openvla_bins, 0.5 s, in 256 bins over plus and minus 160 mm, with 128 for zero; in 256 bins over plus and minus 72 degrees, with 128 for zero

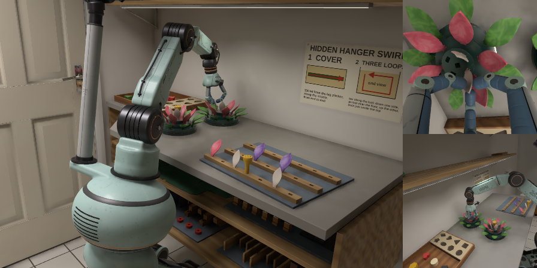R 64 -150 1732, 12 93 34, -99 9 10, 12, tips 0 -14 132, 12 7 133, -11 7 132. Base. Camera 499, 2 -95 -32

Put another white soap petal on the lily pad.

127 110 118 128 128 128 21 128 128 128 128 128 128 128 128 128 128 128 128
